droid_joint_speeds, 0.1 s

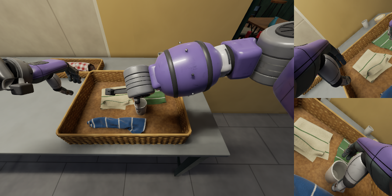R joints 123 17 -106 111 50 -80 103, 493 34 86, 0 0 -100, 100 -1 0, 76, tips 15 1 125, 21 92 125, 4 92 126, -13 93 122. L joints 100 87 -68 136 56 -53 48, 473 261 193, 24 -5 -97, -95 20 -24, 34, tips 15 -23 124, 21 -71 126, 4 -71 126, -12 -72 122. Torso joints 388. Base. Head 0 49. Camera 178 0 465, 66 0 -75, 0 -100 0

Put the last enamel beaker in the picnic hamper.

[0.11, 0.03, 0.13, 0.04, 0.16, -0.08, -0.09, 0.21, 0.000, 0.000, 0.000, 0.000, 0.000, 0.000, 0.000, 0.000, 0.000, 0.000, 0.000, 0.000, 0.00, 0.00, 0.00, 0.00, 0.00, 0.00, 0.00, 0.65, 0.000, 0.000, 0.000, 0.000, 0.000, 0.000, 0.000, 0.000, 0.000, 0.000, 0.000, 0.000, 0.000, 0.000, 0.000, 0.00, 0.00, 0.00]
